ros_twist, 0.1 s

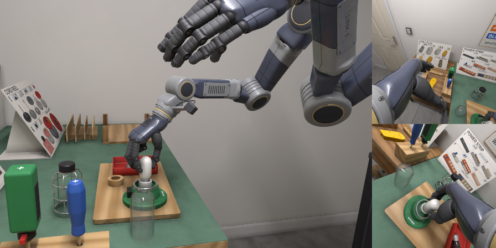R 531 -219 116, -1 1 -100, 95 31 -1, 25, tips 14 26 124, 24 66 125, 7 67 125, -10 42 57, -22 41 51. L 500 105 423, 42 -47 -78, -80 -59 -7, 96, tips 15 12 123, 21 -106 124, 4 -106 125, -13 -107 122, -28 -104 102. Base. Camera 623 548 423, -25 -94 -23, -97 24 5

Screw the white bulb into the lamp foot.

right_twist: {linear: {x: 0.004, y: 0.005, z: 0.000}, angular: {x: -0.04, y: -0.01, z: -2.01}}
right_gripper: {position: 0.011}
right_thumb: {thumb_x: 0.000, thumb_y: 0.000, thumb_z: 0.000}
right_index: {index_x: 0.000, index_y: 0.000, index_z: 0.000}
right_middle: {middle_x: 0.000, middle_y: 0.000, middle_z: 0.000}
right_ring: {ring_x: 0.000, ring_y: 0.000, ring_z: 0.000}
right_little: {little_x: 0.000, little_y: 0.000, little_z: 0.000}
left_twist: {linear: {x: 0.000, y: 0.000, z: 0.000}, angular: {x: 0.00, y: 0.00, z: 0.00}}
left_gripper: {position: 0.096}
left_thumb: {thumb_x: 0.000, thumb_y: 0.000, thumb_z: 0.000}
left_index: {index_x: 0.000, index_y: 0.000, index_z: 0.000}
left_middle: {middle_x: 0.000, middle_y: 0.000, middle_z: 0.000}
left_ring: {ring_x: 0.000, ring_y: 0.000, ring_z: 0.000}
left_little: {little_x: 0.000, little_y: 0.000, little_z: 0.000}
cmd_vel: {linear: {x: 0.000, y: 0.000}, angular: {z: 0.00}}
